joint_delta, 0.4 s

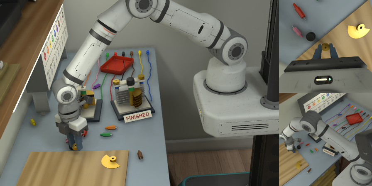R joints -20 50 89 0 42 -31, 623 203 55, -1 -1 -100, -78 63 1, 26. Torso joints 490. Base. Camera 374 1312 924, 1 -85 -52, -100 3 -6

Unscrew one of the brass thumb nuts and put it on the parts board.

R494524497503474547474
